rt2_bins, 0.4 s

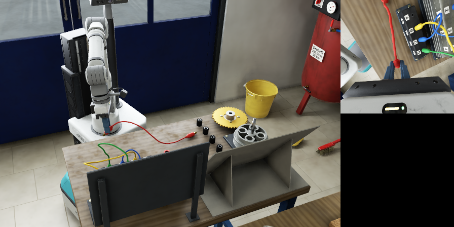R 430 -215 150, 19 0 -98, 76 -63 15, 15. Base. Camera 1393 -790 1030, -59 55 -59, 67 74 3

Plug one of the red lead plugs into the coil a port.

0 136 147 137 167 95 93 254 128 128 128
